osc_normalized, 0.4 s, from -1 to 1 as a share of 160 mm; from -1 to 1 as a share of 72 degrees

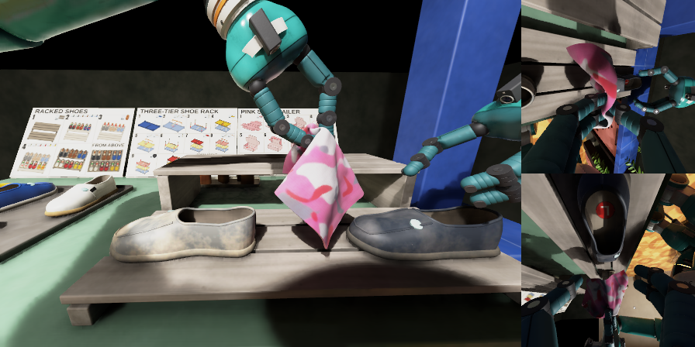R 421 -235 137, -1 74 -67, -100 -2 0, 72, tips 0 -45 146, 12 44 147, -12 44 146. L 426 -73 189, 4 -60 -80, 3 -80 60, 0, tips 0 7 146, 12 -4 147, -12 -3 147. Base. Head 0 15. Camera 189 0 202, 97 0 -26, 0 -100 0

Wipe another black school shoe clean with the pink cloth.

[-0.003, 0.680, -0.005, 0.000, 0.000, 0.000, -0.14, 0.000, 0.000, 0.000, 0.000, 0.000, 0.000, 0.000, 0.000, 0.000, -0.024, 0.713, -0.034, 0.031, 0.000, -0.008, 1.00, 0.000, 0.000, 0.000, 0.000, 0.000, 0.000, 0.000, 0.000, 0.000, 0.000, 0.000, 0.000, 0.000, 0.000]
